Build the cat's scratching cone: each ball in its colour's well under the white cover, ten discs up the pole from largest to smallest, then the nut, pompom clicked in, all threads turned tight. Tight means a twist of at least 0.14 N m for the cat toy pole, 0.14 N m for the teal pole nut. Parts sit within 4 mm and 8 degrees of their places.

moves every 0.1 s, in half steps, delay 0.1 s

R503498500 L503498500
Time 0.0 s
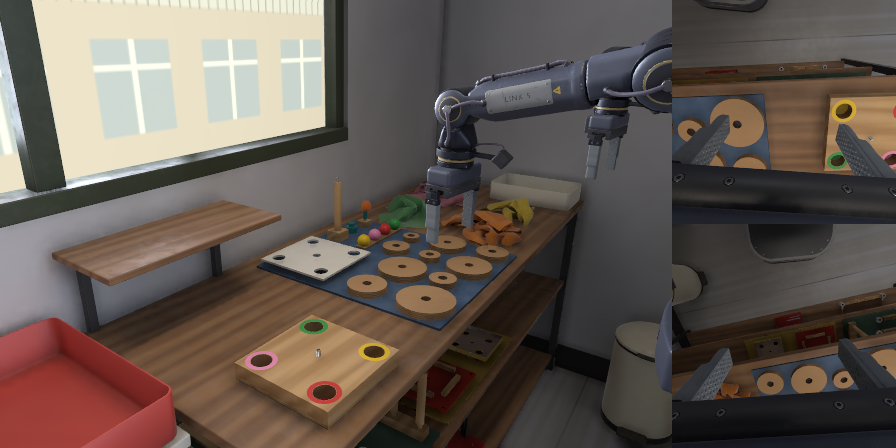C520 R649570530500600500430500429110e727501525 L555586478500600500430500429110e615509430

B502502501
B508508503
B517516505
B525524508
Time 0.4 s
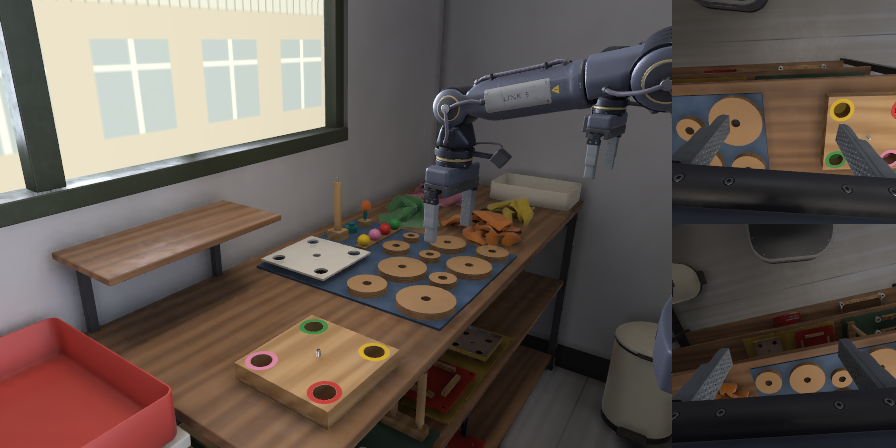C520 R647570530500600500430500428110e725501525 L553585477500600500430500428110e613509430

B533532510
B539539512
B544543514
B547547516
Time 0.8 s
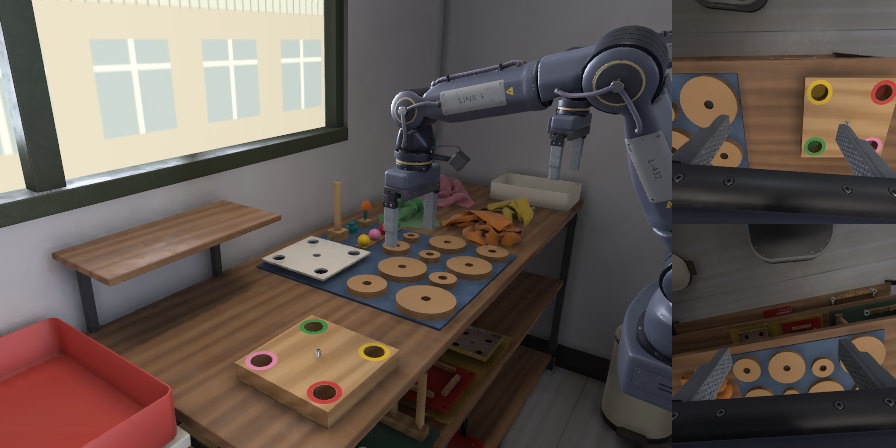C520 R625570528500600500432500426110e706501526 L532586473500600500432500426110e596510427

B549548516
B550549516
B550549516
B548548516
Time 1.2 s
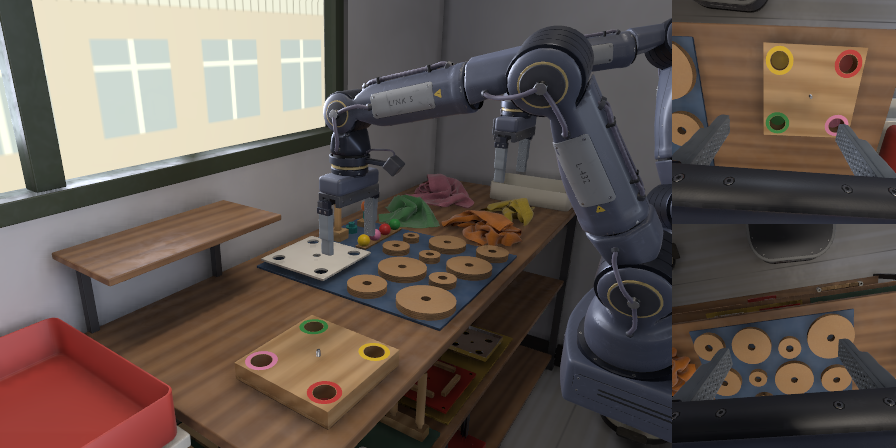C520 R593570524500600500436500423110e675501526 L503586465500600500436500423110e570509422

B543542514
B538538512
B532531510
B524523508
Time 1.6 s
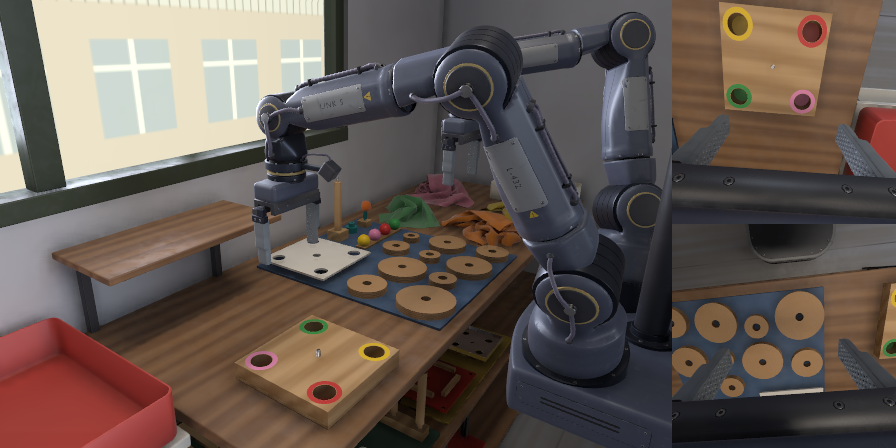C520 R566570519500600500439500421110e647501524 L479586456500600500439500421110e546509416

B516515505
hold
hold
hold
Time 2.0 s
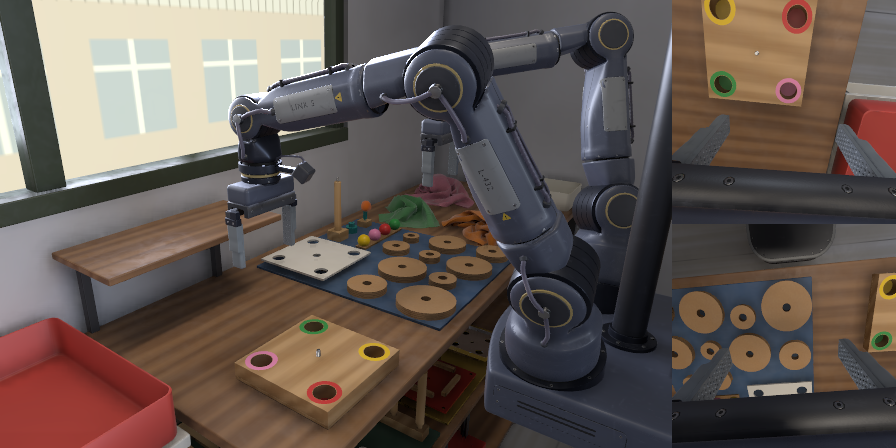C520 R557570518500600500440500420110e636501523 L471586454500600500440500420110e537509414

hold
hold
hold
R503500500
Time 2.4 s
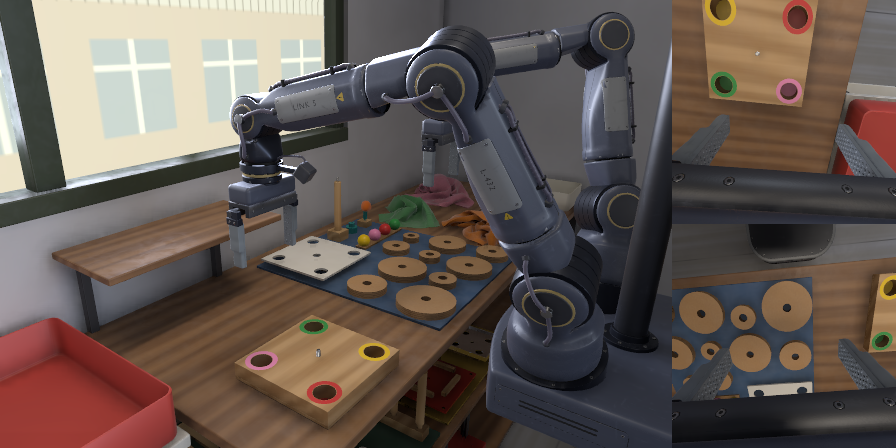C520 R558570518500600500440500420110e635501523 L471586454500600500440500420110e537509414

hold
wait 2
R496514520497518497460 L501496493500482500460
R489530543492536493460 L499494486500460500460
R479548567488556489460 L494492479500438500460
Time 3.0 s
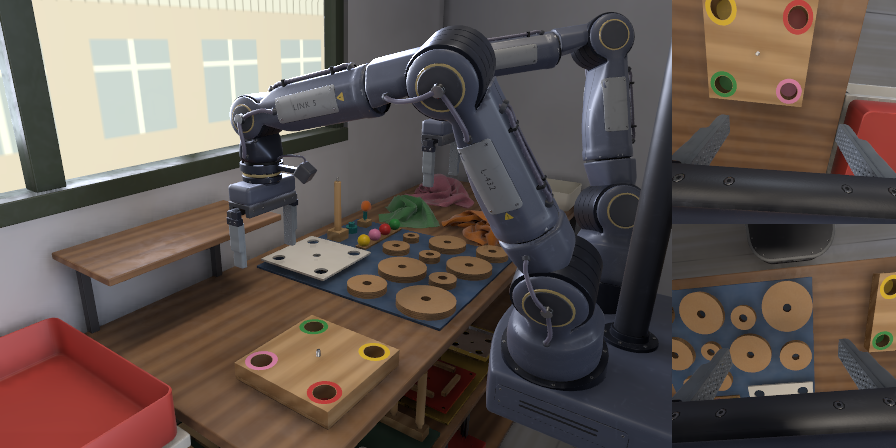C520 R558571519501600499437500423110e635501524 L471586453500600500443500418110e537509414

R475554577485566490500 L494492476500428500500
R472558584484570491460 L492490472500420500460
R470558588483572493471 L494490471499416502460
R469558590481572494500 L494490468499416502471
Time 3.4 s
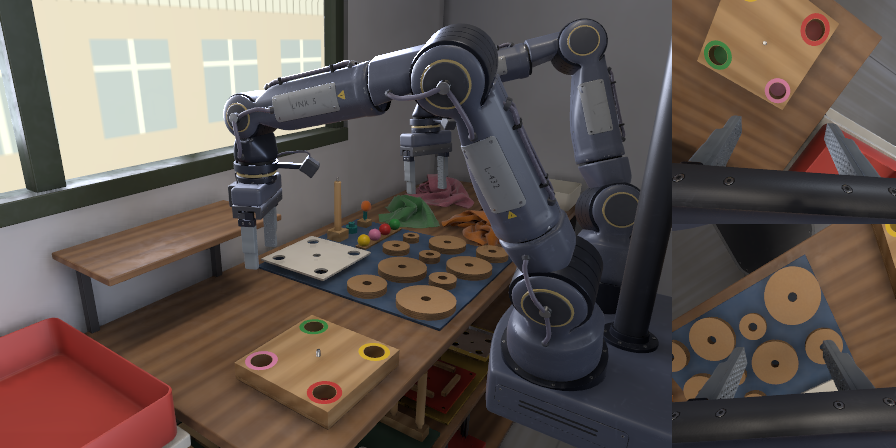C520 R552582534506599488410500457071e624504528 L470585449500600500488500401079e538509414

R471556591481570497500 L494490468500416500500
R469552593482568500500 L492488467500416500500
R468550594485566502500 L492488464500416500500
R467550596483566504500 L490486460500416500500
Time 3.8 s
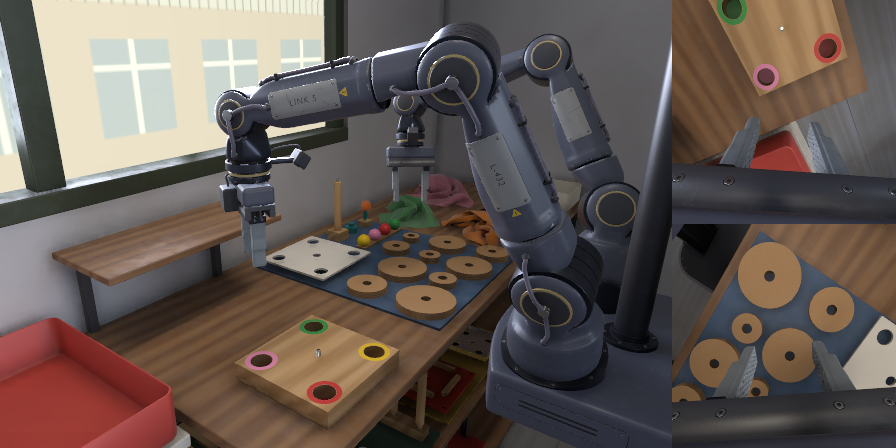C520 R546593552499596473400500505057e614511536 L468583442500600500545500411050e539508414

R465548597483566507500 L489486455500416500500
R465548597485564508500 L489486455500418500500
R465550597486564509500 L488486453499416502500
R463552597487562512500 L488486450499416502500
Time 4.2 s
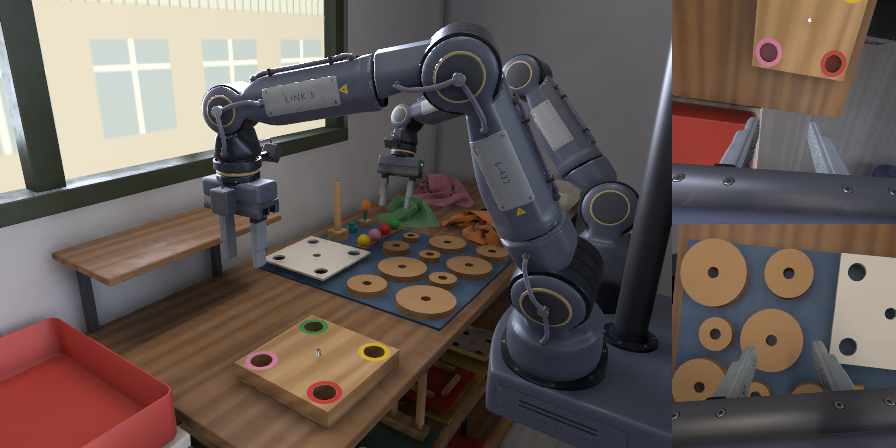C520 R539604572482592466413501549057e607521547 L465580434500600500587500451050e540508414

R463552597488560514500 L488486450500416500500
R462558595491558513500 L485484447500416500500
R462562586494554513500 L487484448500418500500
R459572581494550513500 L485484444500418500500
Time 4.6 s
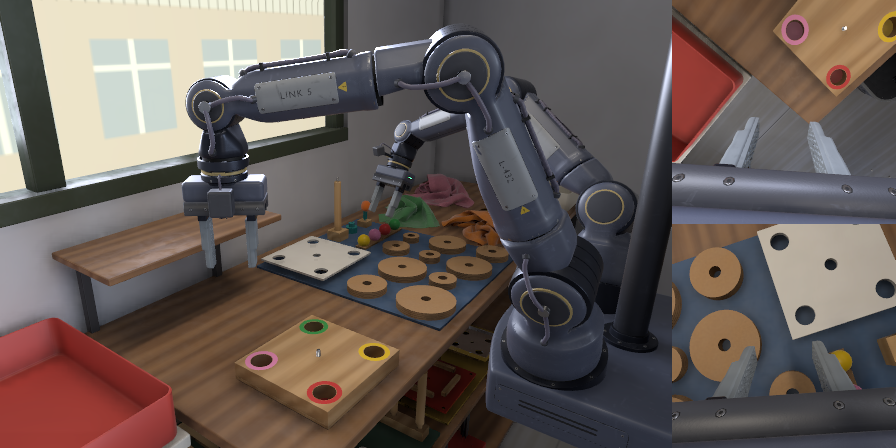C520 R531615592461587470440501580057e604533557 L462578424500600500600500508050e539508414

R459574571497542513500 L487484448500422500500
R464568556499534510500 L489488455499432502500
R472552542499524507500 L493490465499448502500
R484528521500514506500 L497494479500472500500
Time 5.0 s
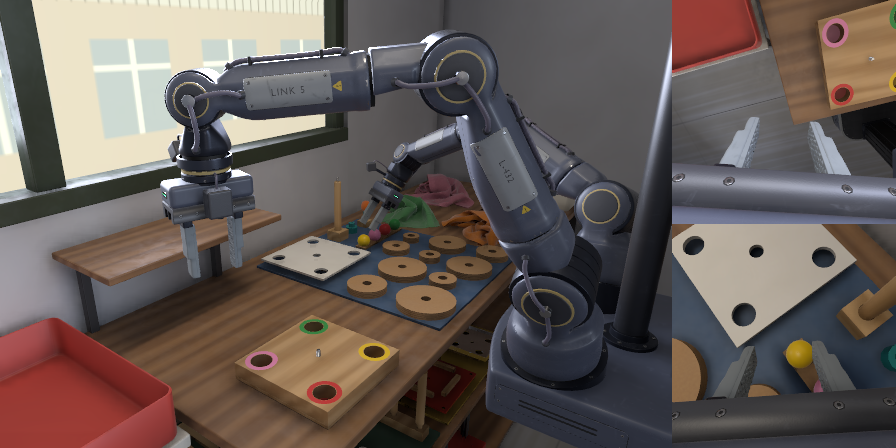C520 R523630607447583482468501595057e600547564 L459575414500600500581500559050e537509414

R495510506 L499496492
hold
hold
hold
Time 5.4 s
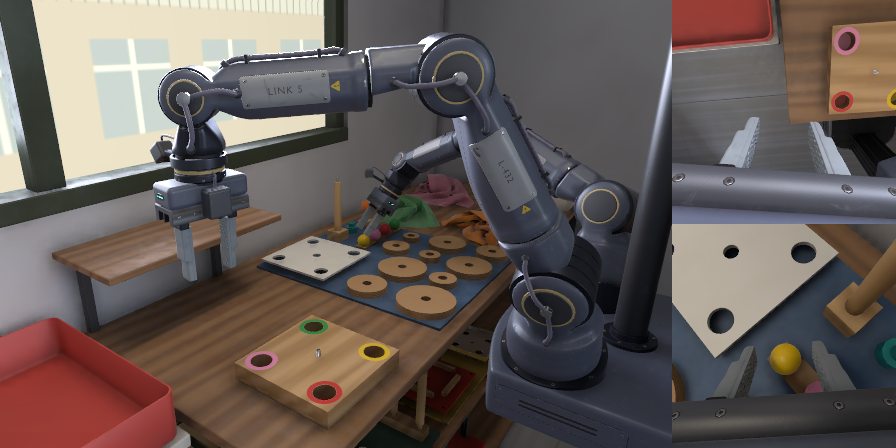C520 R521634610444582485474500596057e599550565 L458574411500600500573500568050e536510414

hold
R501496498 L504498498
hold
hold
L503498500
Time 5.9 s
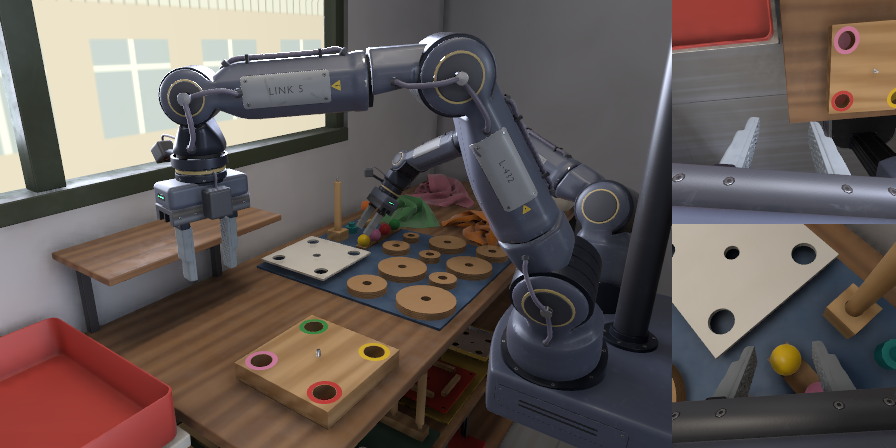C520 R521633610444582485474500596057e599550565 L458574411500600500573500568050e537510414

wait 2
R501514498
R501532498
R501542498
R503538500
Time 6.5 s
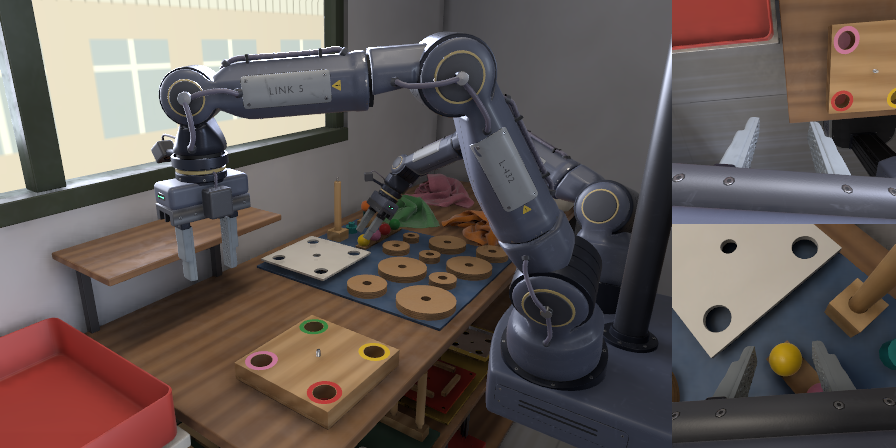C520 R521638610445582485474500596057e598552565 L458574411500600500573500568050e537510414

R503522500
hold
hold
R501498498500500500460
R501498498500500500460
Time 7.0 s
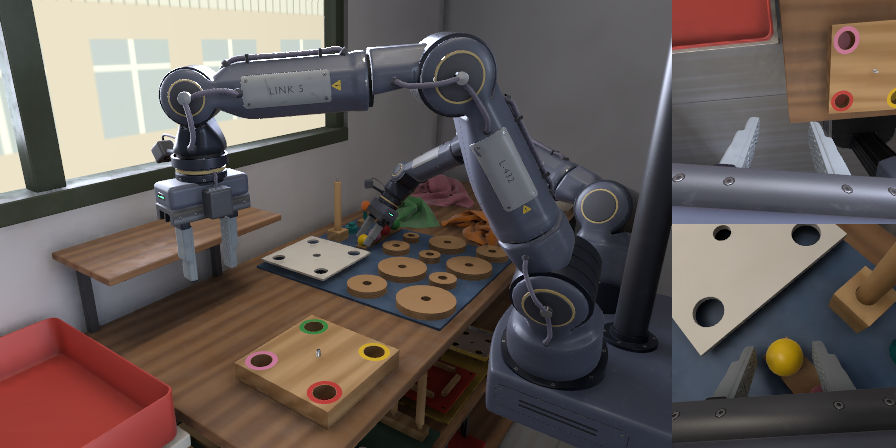C520 R521642610444582485474500596057e598555566 L458574411500600500573500568050e537510414

R501498498500500500460
hold
R501498498500500500460
R501500498500500500490
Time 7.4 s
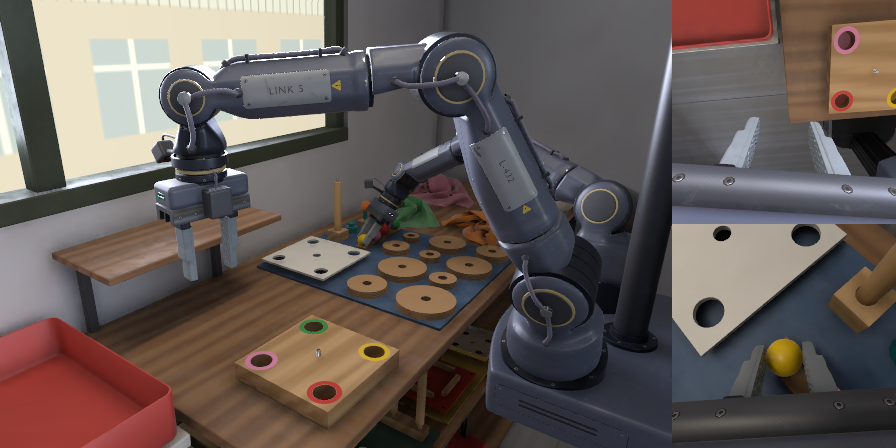C520 R521642610445582485474500596036e598555566 L458574411500600500573500568050e537510414

R501500498500500500490
R501500498500500500490
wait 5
R503482497
R502464491
R502454467500498500500
R503458436500496500500
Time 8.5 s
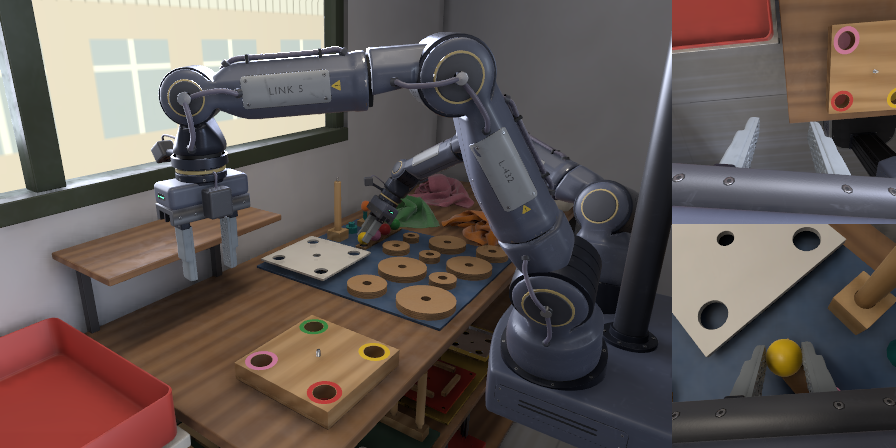C520 R521639609445582485474500596035e598553566 L458574411500600500573500568050e537510414

R501460408500494500500
R501462395500492500500
R501468384500492500500
R501474381500492500500
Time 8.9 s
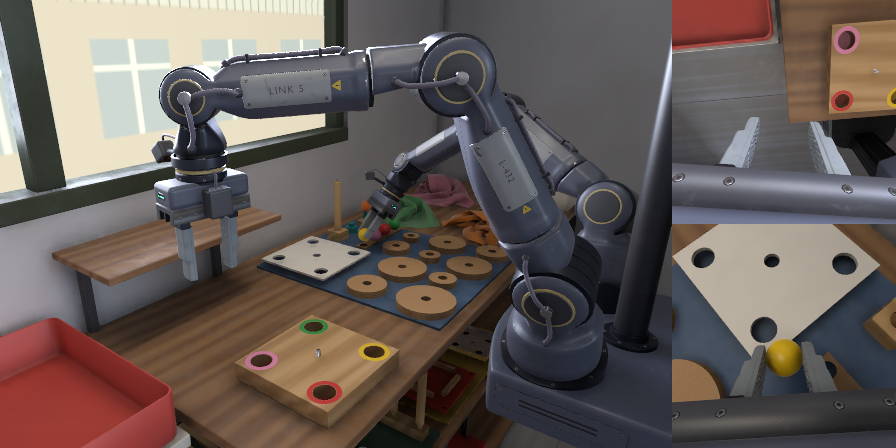C520 R521631593445582483470500595035e601538559 L458574411500600500573500568050e537510414

R501482381498492499500
R501486381498492499500
R501488381500492500500
R500490378500492500500
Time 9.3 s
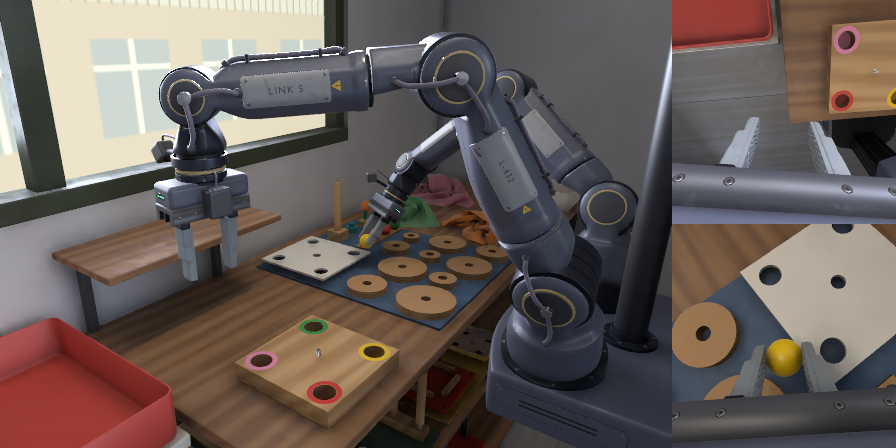C520 R520627569446582480465500594035e603527551 L458574411500600500573500568050e537510414

R501492381500494500500
R499492382500494500500
R500494378500492500500
R499494382498492499500
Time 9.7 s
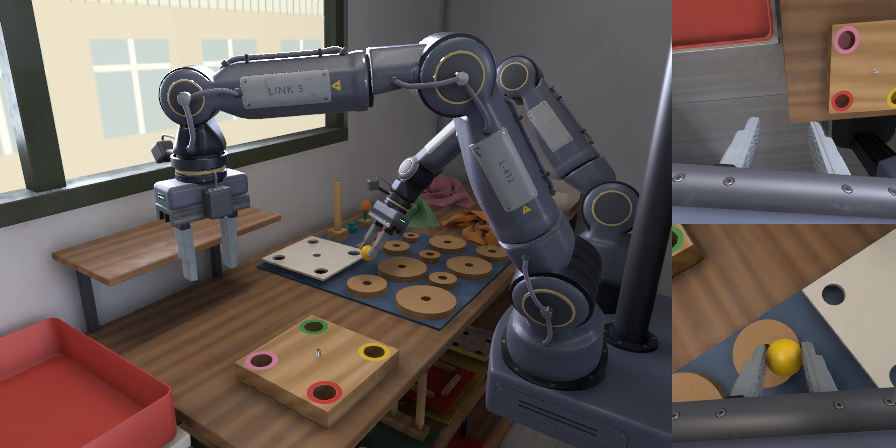C520 R520625544447582478461499592035e603520542 L458574411500600500573500568050e537510414

R501496381498492499500
R501496381500492500500
R502498379499492502500
R501498384499494502500
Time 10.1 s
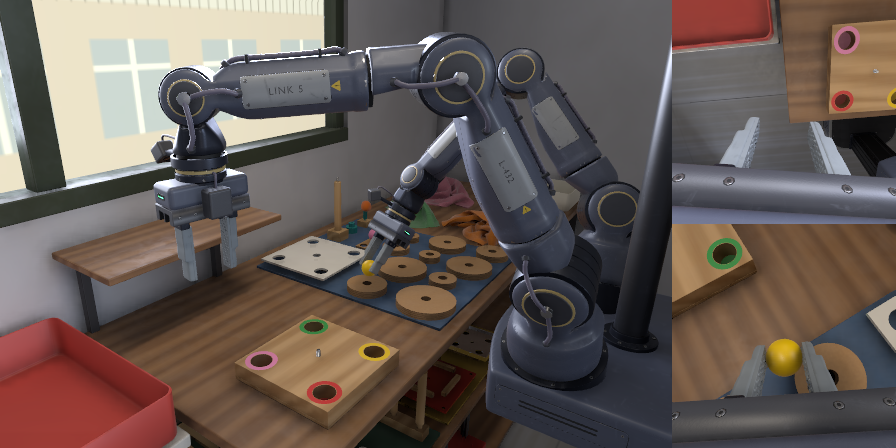C520 R519625519449582475456500590035e600516533 L458574411500600500573500568050e536510414

R499498382500494500500
R499500380500492500500
R501502381500492500500
R501504381499494502500
